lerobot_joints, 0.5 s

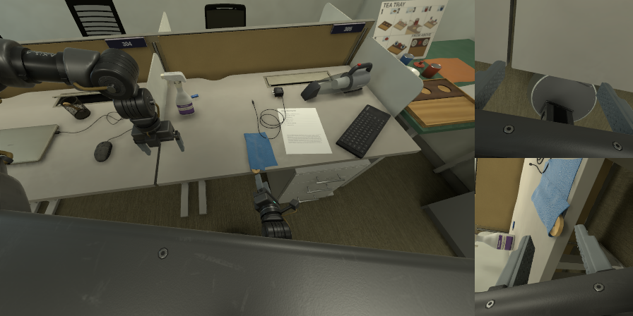R joints 9 18 -92 115 84 -27 -129, 392 -63 35, 94 18 -29, -14 -58 -80, 49. L joints 102 45 -113 123 -73 -1 -1, 436 299 141, 0 0 -100, 23 -97 0, 110. Torso joints 714. Base. Camera 118 7 645, 52 5 -85, 10 -100 0
{"right_j1.pos": 9.4, "right_j2.pos": 17.8, "right_j3.pos": -92.0, "right_j4.pos": 115.4, "right_j5.pos": 83.8, "right_j6.pos": -26.6, "right_j7.pos": -129.3, "right_grip.pos": 45, "left_j1.pos": 101.6, "left_j2.pos": 44.9, "left_j3.pos": -113.3, "left_j4.pos": 122.6, "left_j5.pos": -72.9, "left_j6.pos": -1.0, "left_j7.pos": -0.8, "left_grip.pos": 100, "t1.pos": 714.3, "forward.pos": 0.0, "left.pos": 0.0, "turn_left.pos": 0.0}

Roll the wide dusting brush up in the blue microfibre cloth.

{"right_j1.pos": 4.7, "right_j2.pos": 18.0, "right_j3.pos": -84.7, "right_j4.pos": 108.8, "right_j5.pos": 72.5, "right_j6.pos": -17.3, "right_j7.pos": -109.0, "right_grip.pos": 44, "left_j1.pos": 101.5, "left_j2.pos": 45.0, "left_j3.pos": -113.3, "left_j4.pos": 122.6, "left_j5.pos": -72.9, "left_j6.pos": -1.0, "left_j7.pos": -0.8, "left_grip.pos": 100, "t1.pos": 714.6, "forward.pos": 0.1, "left.pos": 0.0, "turn_left.pos": 0.0}
